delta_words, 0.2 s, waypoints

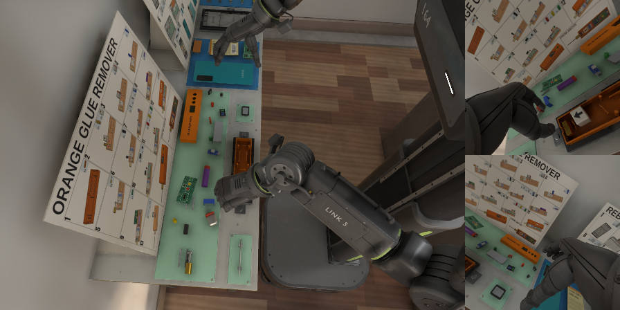R 25 543 524, -1 98 -21, -100 0 7, 81, tips 13 -10 103, 18 89 104, 3 90 105, -11 90 102, -24 88 86. L 12 636 216, 0 100 -1, 100 0 8, 18, tips 12 -18 105, 13 -60 106, 5 -36 62, -9 -34 55, -18 -33 50. Base. Camera 687, 2 89 45, 100 -2 0

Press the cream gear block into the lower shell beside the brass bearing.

R right 0 tipaway 0t500500500i500500500m500500500r500500500l500500500 L right 18 up 1 away 26 cw 7 open 1t500499500i500500500m500500499r500500500l500500500 B500500500
